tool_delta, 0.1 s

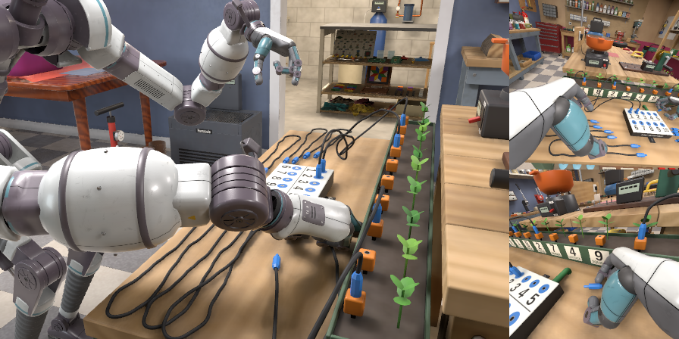R 117 409 699, 11 76 64, 99 -1 -15, 18, tips 25 31 133, 25 84 135, 9 54 93. L 60 211 1205, -7 77 -64, -99 0 11, 50, tips 21 -10 153, 22 -106 155, 9 -54 92. Base. Camera 409, 0 37 93, 100 0 0

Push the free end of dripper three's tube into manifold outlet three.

R497500503500500500485t500511496i502489495m500499496 L500500500500500500499t500500500i500500500m500500500 B500500500
